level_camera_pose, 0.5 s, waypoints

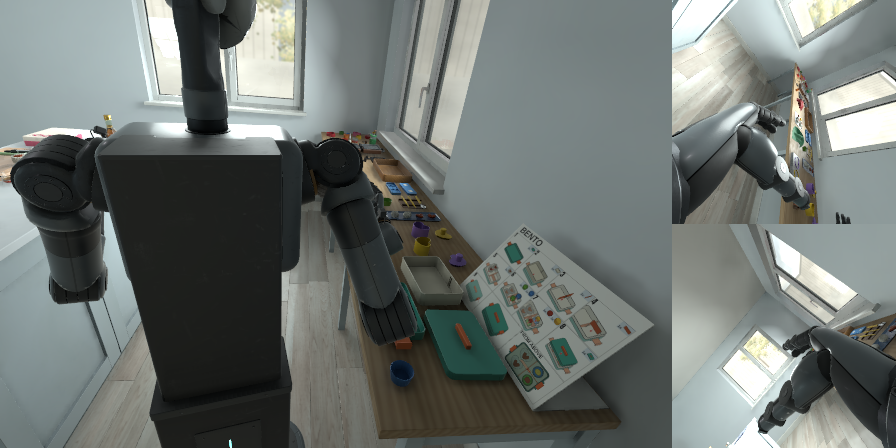R 92 376 968, -81 -17 56, 58 -27 77, 96, tips 17 -13 122, 29 106 123, 6 107 125, -18 107 121. L -485 322 980, 97 -4 24, 21 -38 -90, 96, tips 17 13 122, 29 -106 123, 6 -107 125, -18 -107 121. Base. Camera 669, 4 46 89, 100 -8 0
R523594492419483556558473577096t500500500i500500500m500500500r500500500 L379580495597496524521462410096t500500500i500500500m500500500r500500500 B500500500

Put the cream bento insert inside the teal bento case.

L379580495597496525521462410096 B590495432
